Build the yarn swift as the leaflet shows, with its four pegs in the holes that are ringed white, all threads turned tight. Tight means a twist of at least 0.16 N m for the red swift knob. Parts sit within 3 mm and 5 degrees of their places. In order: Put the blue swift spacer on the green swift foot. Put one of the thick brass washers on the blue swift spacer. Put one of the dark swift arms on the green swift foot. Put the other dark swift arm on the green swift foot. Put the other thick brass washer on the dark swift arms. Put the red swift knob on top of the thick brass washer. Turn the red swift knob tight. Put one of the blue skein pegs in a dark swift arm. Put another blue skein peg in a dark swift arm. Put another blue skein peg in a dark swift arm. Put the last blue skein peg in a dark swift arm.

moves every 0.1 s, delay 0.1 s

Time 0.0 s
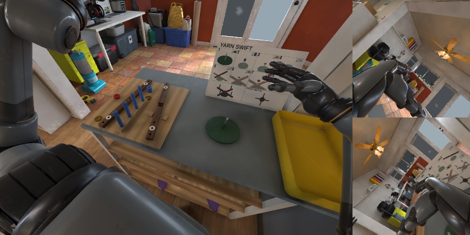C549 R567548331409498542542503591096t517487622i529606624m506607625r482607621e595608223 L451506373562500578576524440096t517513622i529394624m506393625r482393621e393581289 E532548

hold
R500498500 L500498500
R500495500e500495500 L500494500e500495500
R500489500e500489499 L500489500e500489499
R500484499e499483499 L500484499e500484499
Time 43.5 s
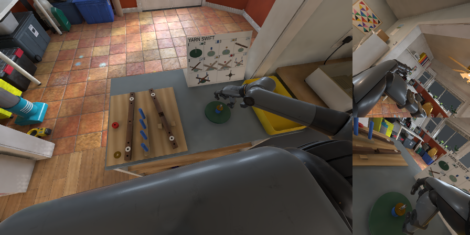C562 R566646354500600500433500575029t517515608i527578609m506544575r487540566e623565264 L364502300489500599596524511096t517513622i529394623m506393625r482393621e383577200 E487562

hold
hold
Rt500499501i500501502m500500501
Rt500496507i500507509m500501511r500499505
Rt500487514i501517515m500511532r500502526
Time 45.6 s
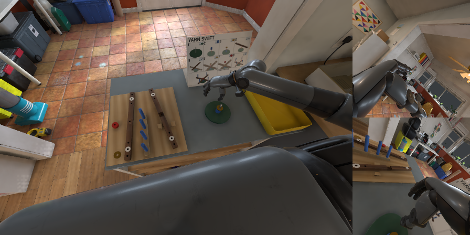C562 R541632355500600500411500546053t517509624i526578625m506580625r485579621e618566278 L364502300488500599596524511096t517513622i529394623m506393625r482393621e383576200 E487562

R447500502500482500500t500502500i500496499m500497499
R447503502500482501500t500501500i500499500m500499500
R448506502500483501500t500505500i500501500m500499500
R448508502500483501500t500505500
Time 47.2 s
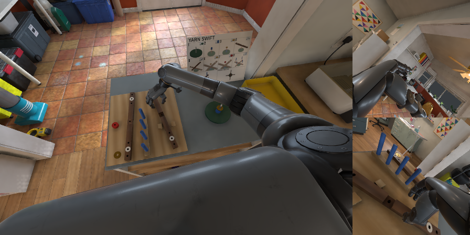C562 R473657357500600500408500460044t517517624i526578625m506578624r485578621e559590314 L364502300489500599596524511096t517513622i529394623m506393625r482393621e383576200 E487562

R501501500500500500500
hold
hold
R500505501t500501500i500499500r500497500
R500511502t500506499i500497500m500499500
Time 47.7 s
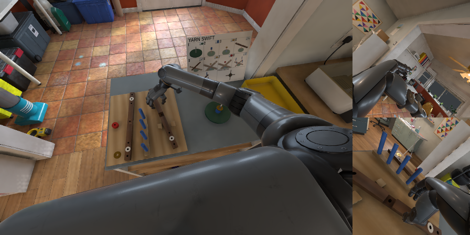C562 R473657357500600500408500460044t517517624i526578625m506578624r485578621e558590313 L364502300489500599596524511096t517513622i529394623m506393625r482393621e383576200 E487562

R500518501t500502500i500498500m500498500r500498500
R500521500t500504500i500498500r500496500
R501519500t501512498i499493499m500496499r500495500
R500513500t500504500i500495500m500496500
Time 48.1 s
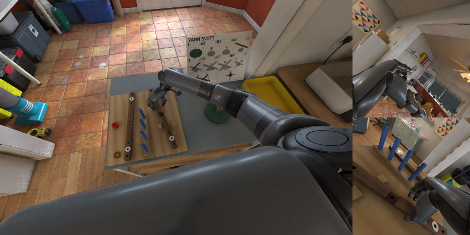C562 R473665357500600499408500460039t517520623i526575625m506576624r485574621e555592312 L364502300489500599596524511096t517513622i529394623m506393625r482393621e383576199 E487562

R500507500t500503500i500495500m500496500r500495500
Rt500495501i500501501m500496501r500495500
R500501500i500502500m500496500r500495500
Rm500495500r500500499
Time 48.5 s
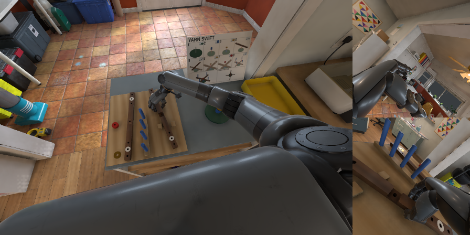C562 R473668357500600500408500460031t517523623i526571625m506571625r486568621e554593312 L364502300489500599596524511096t517513622i529394623m506393625r482393621e383576200 E487562

Rm500495500r500502500
Rm500495500
Rt500503500i500499500m500499500r500501500
Rt501514497i499493499m500497499r500498499
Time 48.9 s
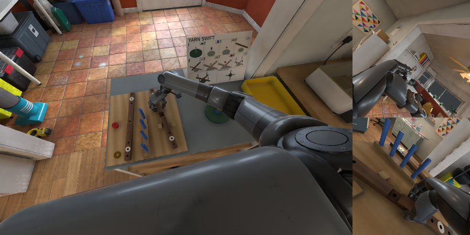C562 R473668357500600500408500460031t517521624i526573625m506566625r485569621e554593312 L364502300489500599596524511096t517513622i529394623m506393625r482393621e383576200 E487562

Rt502525493i499487497m500495497r500496499
Rt502529491i499485496m500492497
Rt502526491m500489495
Rt503526491i499486496m500487496r500496499
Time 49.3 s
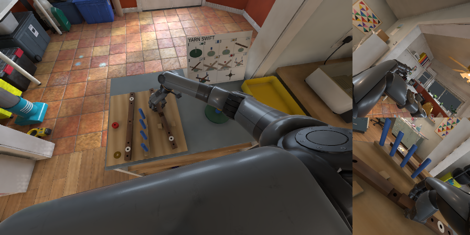C562 R473668357500600500408500460024t517527623i525568624m506568625r486568621e554593312 L364502300489500599596524511096t517513622i529394623m506393625r482393621e383576199 E487562

hold
R500499500
hold
hold
hold
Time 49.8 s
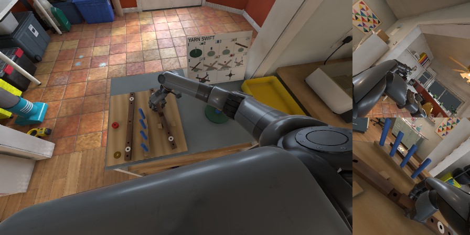C562 R473668358500600500408500460024t517527623i525567624m506567625r486567620e554593312 L364502300489500599596524511096t517513622i529394623m506393625r482393621e383576200 E487562

R500499500
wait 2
R500494500
R501488500
R502478500
R504470499500502500500
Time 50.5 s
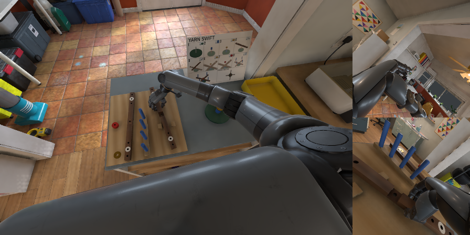C562 R473664357500600500408500460024t518527623i525568624m506567625r486567620e557592312 L364502300489500599596524511096t517513622i529394623m506393625r482393621e383576199 E487562

R511467499500506500500
R520469499499511500500e535493498
R528473500499515500500
R533477499499518500500
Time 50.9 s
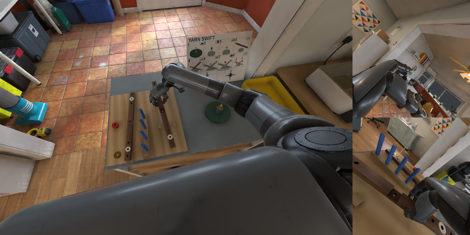C562 R477653357500600500405500468024t518527623i525568624m506567625r486567620e566590312 L364502300489500599596524511096t517513622i529394623m506393625r482393621e383577199 E487562

R537481499499519500500
R538483499499519500500
R538486498499519500500
R539487498498519500500
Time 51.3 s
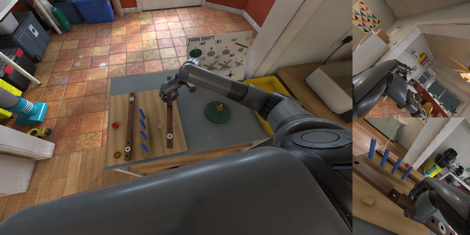C562 R494643357499600500400499499024t518527623i525568624m506567625r486567620e589587303 L364502300489500599596524511096t517513622i529394623m506393625r482393621e383577199 E487562

R539489499498519500500
R540490499499519500500
R541492499499519500500t501527491
R540493499499519500500
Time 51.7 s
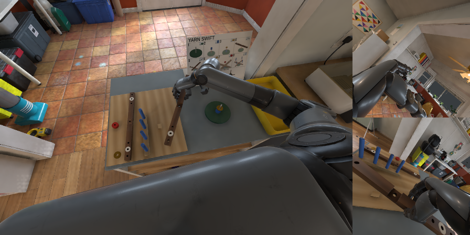C562 R511639357499600499404499527024t518527623i525568624m506567625r486567620e603583292 L364502300489500599596524511096t517513622i529394623m506393625r482393621e383577199 E487562

R540494499499519500500
R540494498499519500500
R541495498499519500500
R540497499499519500500
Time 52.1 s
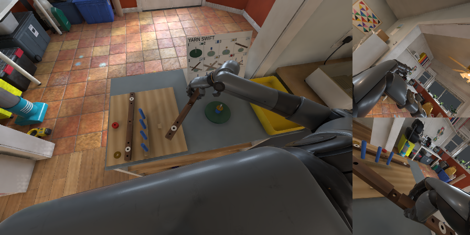C562 R527636356498600499414499551024t517526623i525567624m506567625r486567620e612578283 L364502300489500599596524511096t517513622i529394623m506393625r482393621e383577199 E487562

R541498499499519500500
R541498499499519500500
R541499498499520500500
R541500499500520500500
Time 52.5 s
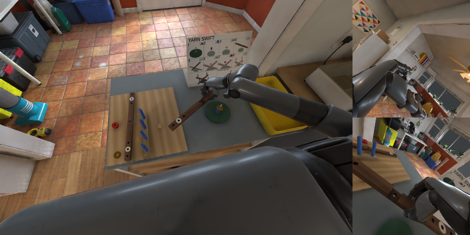C562 R546635356497600498434500576024t517526623i525567624m506567625r486567620e620570269 L364502300489500599596524511096t517513622i529394623m506393625r482393621e383577199 E487562

R541502499500519500500
R541503499499519500500
R540506499499519500500
R539509499500518500500
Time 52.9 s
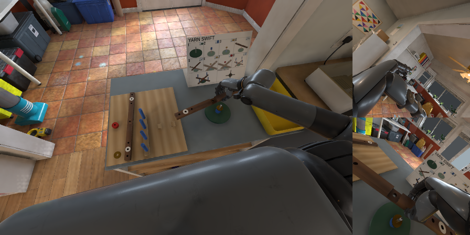C562 R564636356496600499459500591024t517526623i525567624m506567625r486567620e622569258 L364502300489500599596524511096t517513622i529394623m506393625r482393621e383577200 E487562

R533514499500514500500
R525516499500509500500
R514515500500505500500
R505512500
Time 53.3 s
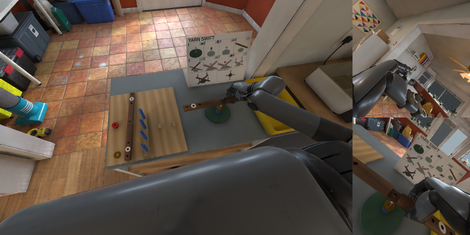C562 R576641355496600499475499597024t517526623i525567624m506567625r486567620e622572253 L364502300489500599596524511096t517513622i529394623m506393625r482393621e383577200 E487562

R500506500
hold
R500500500
hold
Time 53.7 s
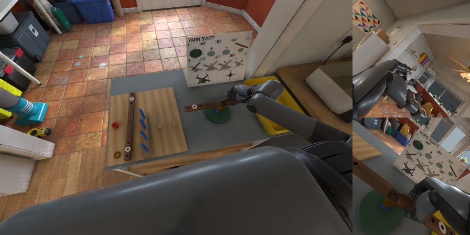C562 R577644355496600499477500597024t517526623i525567624m506567625r486567620e621574252 L364502300489500599596524511096t517513622i529394623m506393625r482393621e383577199 E487562

hold
hold
R499501501
R499503503501500501500
R500505503
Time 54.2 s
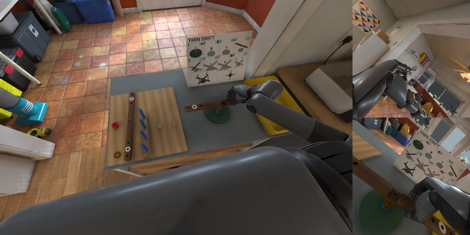C562 R577645356496600500477499597024t517526623i525567624m506567625r486567620e621575253 L364502300489500599596524511096t517513622i529394623m506393625r482393621e383577199 E487562

R500505501
R500505500
R500506500
R500507500
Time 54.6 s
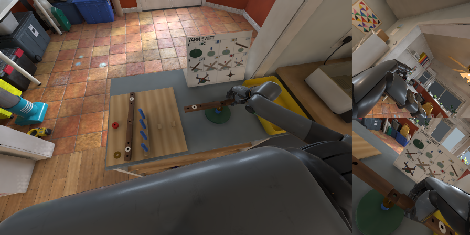C562 R577648356496600500477499597024t517526623i525567624m506567625r486567620e620576253 L364502300489500599596524511096t517513622i529394623m506393625r482393621e383577199 E487562

R500506500
R500506500
R500507500
R500511499
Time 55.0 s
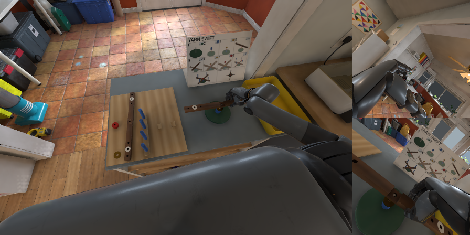C562 R577651357495600500477499597024t517526623i525567624m506567625r486567620e619579253 L364502300489500599596524511096t517513622i529394623m506393625r482393621e383577200 E487562

R500514499
R500514499
R500508501
R500504501
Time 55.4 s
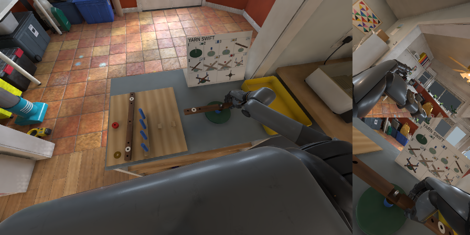C562 R577656356495600500477499597024t516526623i525567624m506566625r486567620e618582253 L364502300489500599596524511096t517513622i529394623m506393625r482393621e383577199 E487562

hold
hold
hold
hold
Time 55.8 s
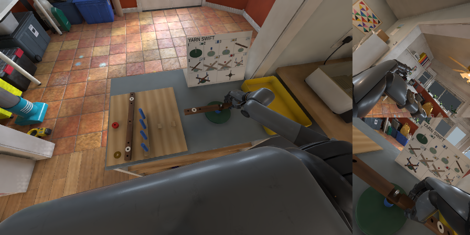C562 R577656356495600500477499597024t516526623i525567624m506566625r486567620e617582253 L364502300489500599596524511096t517513622i529394623m506393625r482393621e383577200 E487562

R501497500t504527491i499488497m500488495
R501495500
R500495500
Re502496502
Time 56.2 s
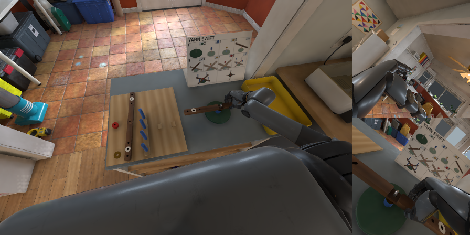C562 R577655356496600500477499597024t517526623i525567624m506566625r486566620e618581253 L364502300489500599596524511096t517513622i529394623m506393625r482393621e383577200 E487562

R500498501
hold
hold
R501501501501500500500
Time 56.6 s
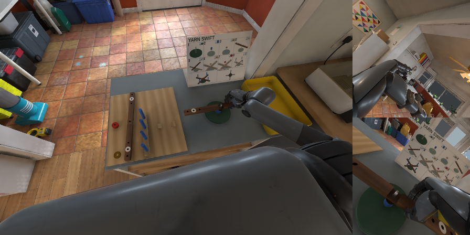C562 R577655356496600500477499597024t517526623i525567624m506566625r486566620e618580253 L364502300489500599596524511096t517513622i529394623m506393625r482393621e383576200 E487562

R501503501502500500500
hold
hold
R501501501
